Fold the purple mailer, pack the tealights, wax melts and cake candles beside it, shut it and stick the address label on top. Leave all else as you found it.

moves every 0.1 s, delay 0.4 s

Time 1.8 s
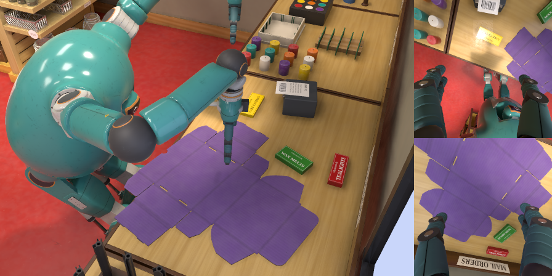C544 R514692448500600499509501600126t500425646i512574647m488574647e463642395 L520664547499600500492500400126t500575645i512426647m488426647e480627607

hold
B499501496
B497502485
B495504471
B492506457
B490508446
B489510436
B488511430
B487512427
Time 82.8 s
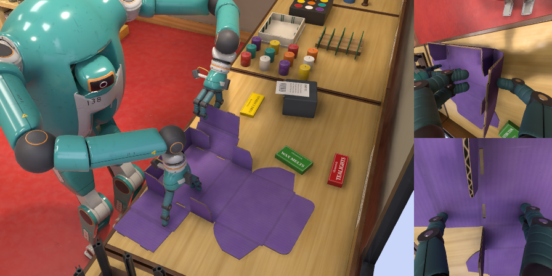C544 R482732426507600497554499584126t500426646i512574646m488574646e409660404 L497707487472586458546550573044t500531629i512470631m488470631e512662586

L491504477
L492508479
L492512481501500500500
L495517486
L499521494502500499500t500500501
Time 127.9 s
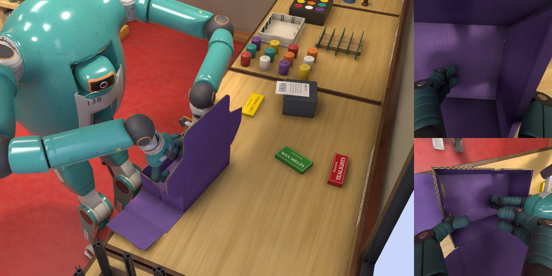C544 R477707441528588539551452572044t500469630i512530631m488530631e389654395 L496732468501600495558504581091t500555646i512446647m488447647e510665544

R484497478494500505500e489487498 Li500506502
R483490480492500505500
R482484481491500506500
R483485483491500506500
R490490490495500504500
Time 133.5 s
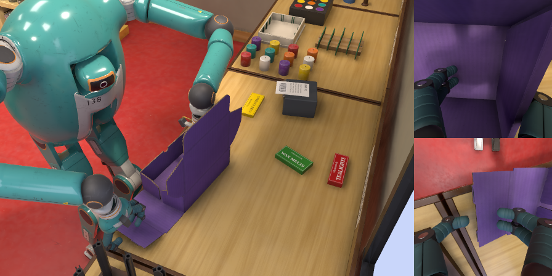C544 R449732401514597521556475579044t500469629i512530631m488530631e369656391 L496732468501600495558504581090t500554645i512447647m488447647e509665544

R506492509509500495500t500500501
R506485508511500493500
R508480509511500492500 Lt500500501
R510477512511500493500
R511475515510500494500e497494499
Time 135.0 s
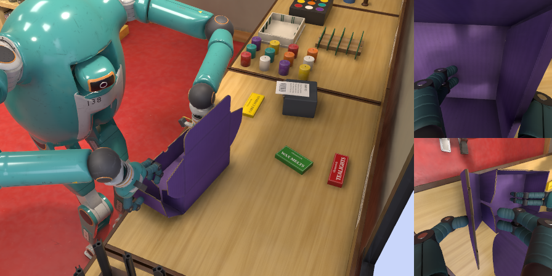C544 R464710422529587541550450571045t500468629i512530631m488530631e374653392 L496732468501600495558504581090t500554646i512447647m488447647e510665544

R516498521
R516502521499500500500 Lt500500499
R514507518498500501500
R512513516
R507520509499500501500
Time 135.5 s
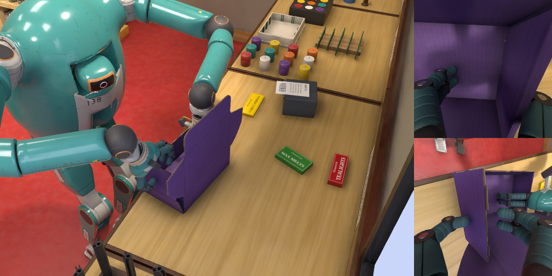C544 R472705434529586541550450570044t500469629i512530631m488530631e383652393 L496732468501600495558504581090t500554646i512447647m488447647e509665544

R502524502499500501500t500500501
R499518499
R499514498t500496503 Lt500500501
Rt500494503
Rt500493503 Li500508501
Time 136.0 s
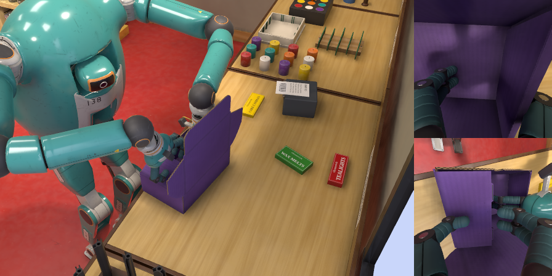C544 R477710441527588539551452572041t500472628i512530631m488530631e391655396 L496732468501600495558504581090t500554645i512447647m488447647e509665544

Rt500493502
Rt500493502
Rt500493502
R499506498t500492502
R499495498e496496498
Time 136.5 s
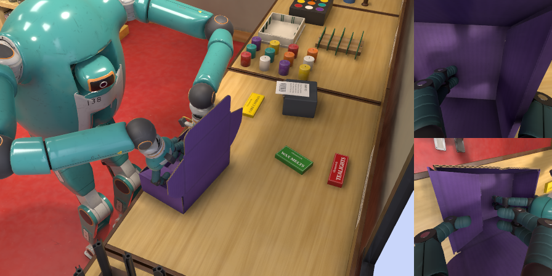C544 R477712441526589538551454573041t500472629i512530631m488530631e391655396 L496732468501600495558504582090t500554646i512447646m488447647e509665544

R499484497503500499500e494491497
R494481490 Lt500499500i500508502
R487485480
R483493474499500501500t500501500
R482499473496500503500t500503500
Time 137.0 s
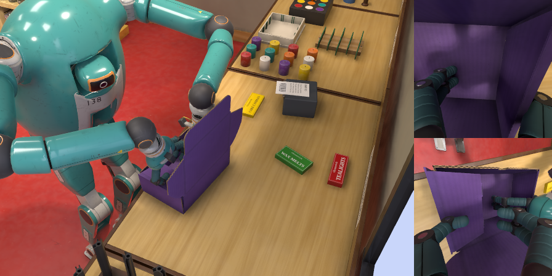C544 R477710441526589538551454572048t500465630i512530631m488530631e391653395 L496733468501600495558504581090t500555646i512447646m488447647e510665544

R482497475494500505500t500504499 Li500508502
R481491476492500506500t500504499
R480485478490500506500t500503499
R481483481490500506500e492480500
R489489489494500505500
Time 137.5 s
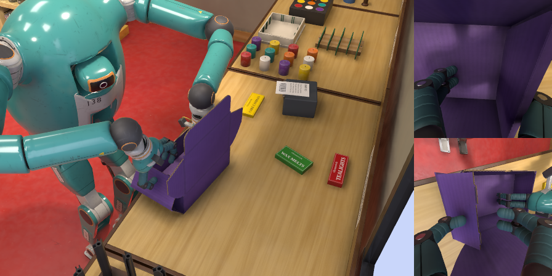C544 R469705430525590536552457573048t500465631i512530631m488530631e381649393 L496732468501600495558503581090t500554646i512447646m488447647e510665544

R497497496
hold
hold
hold
R501501500
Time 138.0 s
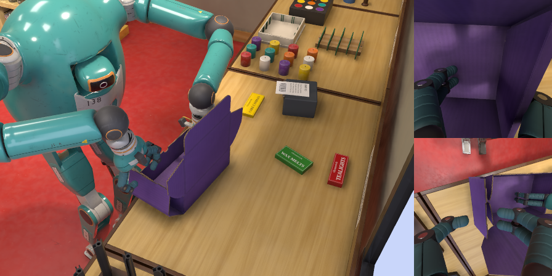C544 R460698421516596523556472578044t500469630i512530631m488530631e377642393 L496732468501600495558504581090t500554646i512447647m488447647e510665544

hold
R501501500
hold
R501501500
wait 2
R495510492507499493500
R489519485514499486500
R486523483516500485500
R490523487515499485500
R495527493515499487500
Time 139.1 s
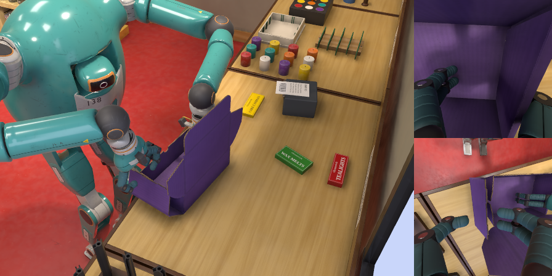C544 R460698421517596524555470578044t500469630i512530631m488530631e374643392 L496732468501600495558504581090t500554646i512447647m488447647e510665544

R498528497515500488500 Lt500501500
R502527502513500490500
R505523507510499492500e499521502
R510517514508499495500e506517501
R513511518505500497500 Lt500499500
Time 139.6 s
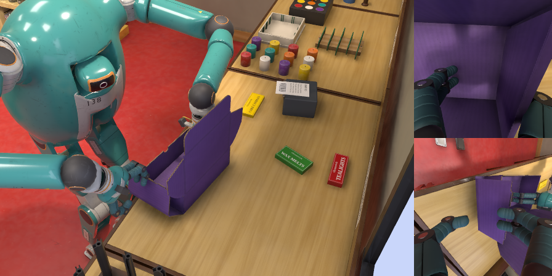C544 R455711415540578549542437566044t500469630i512530631m488530631e357655391 L496732468501600495558504581090t500554646i512447647m488447647e510665544

R514509520504500498500
R515505520
R515502521498500501500
R515497521493500504500
R515495520488501509500i500499500e527478499
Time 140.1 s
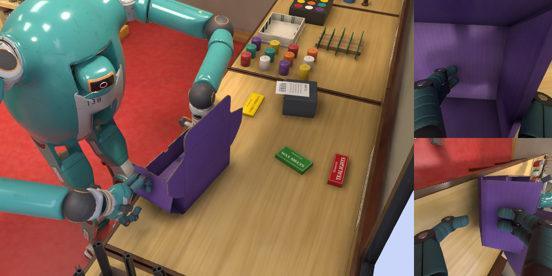C544 R459720421548564560533424556044t500469630i512530630m488530631e360664392 L496732468501600495558504581091t500555645i512447647m488447647e510665544

R514495518485501511500e531474500
R509497510489501507500e521482501
R503500503
hold
Lt500499500
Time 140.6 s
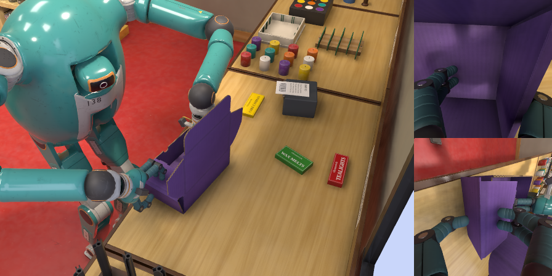C544 R467719433543574552539433563045t500469630i512530630m488530631e372658392 L496732468501600495558504581090t500554645i512447647m488447647e509665544

Li500507501
R501502500499500500500t500502500m500496500
R500503499495500504500m500495500
R501505499489501507500t500501500m500495500
R502507500486501509500t500503499i500498500m500498499
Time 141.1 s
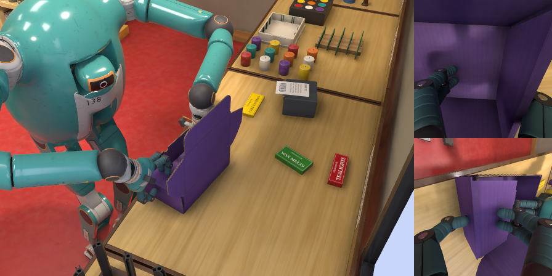C544 R469719434540579547542439567045t500468630i512530630m488530631e374656392 L496732468501600495558504581090t500554645i512447647m488447647e509665544

R502508501486501510500t500504498m500499499 Li500507502
R502509500483502512500t500504498i500497499m500499499
R502509500479502514500t500503499
R502510500477502516500e547487517
R502512499477502516500
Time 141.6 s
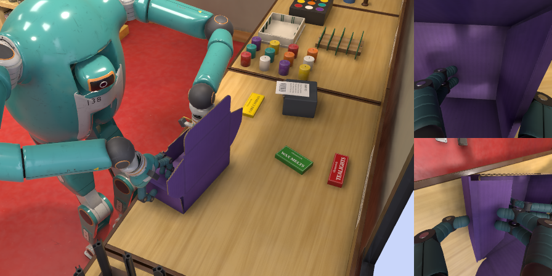C544 R469721434530590531550458576039t500471629i512529630m488526629e382652393 L496733468501600495558504581090t500554645i512447646m488447647e509665544

R502512498479501514500t500501500i500499500m500499501
R501512498483501511500m500498501
R500512499489501507500t500501500i500499500 Lt500501500
R500512499494500504500t500501500i500498500 Li500508502
R500513499t500502500m500498500
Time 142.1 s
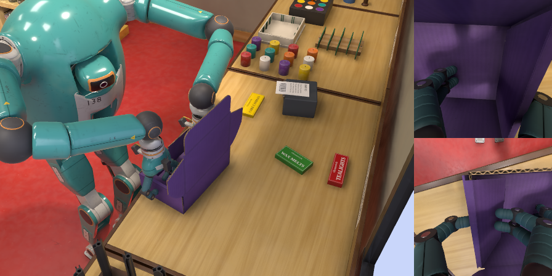C544 R469727434503600493558504581035t500474628i512527629m488526629e405647402 L496733468501600495558504581090t500554645i512447646m488447647e509665544

R500512499m500498500
R500507499m500498500
Rt500501500i500499500m500498500 Lt500499500
Rt500501500m500498500
Rm500497500
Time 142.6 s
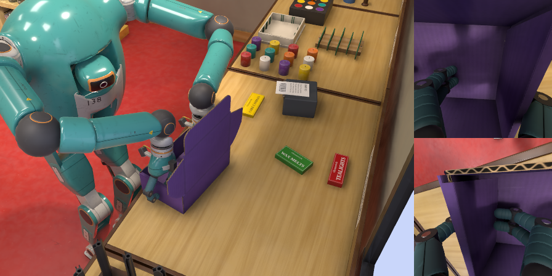C544 R469733433496598482558517580032t500476628i512525629m488524630e412650406 L496732468501600495558504581091t500555645i512447647m488447647e509665544

Rt500501500i500499500 L501500499500500500500
Ri500498500
Rt500501500 L500501500i500505501
Rt500502500m500497500 Li500499499
Rt500503499i500498500m500496499 Li500498499
Rt500504499i500497500 L500503501i500497499
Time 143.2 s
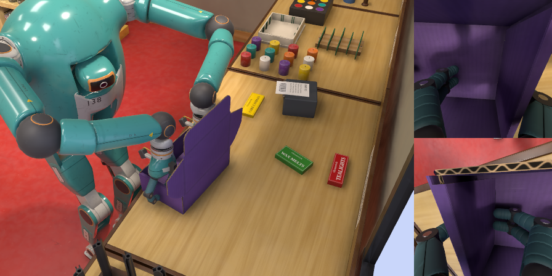C544 R469733433496598482558517580029t500477628i512524629m488523630e412650406 L496732468500600494558505581088t500554645i512452648m488447647e510665545

R500500501m500495499 L500506502503500498500
Rt500505498i500497499m500495498 L500509503505500497500i500497499
Ri500497499 L500510503i500498500
Rt500504498i500498500m500496499 Li500498501
R500501501i500499500m500497499
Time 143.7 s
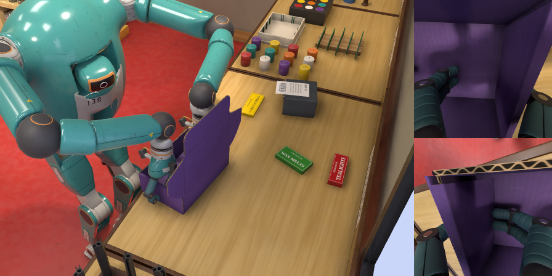C544 R469733433496598482558517580028t500477629i512522630m488522630e412650406 L496732468502600495558503581089t500554645i512449646m488447647e509665544

Rt500503499m500498500
Rt500504498 Li500498502
R500501501501500500500t500508496i500495499m500494498
R499501501503500498500t500510495i500494498m500492497
R499501500504500498500t500511495 Li500498502
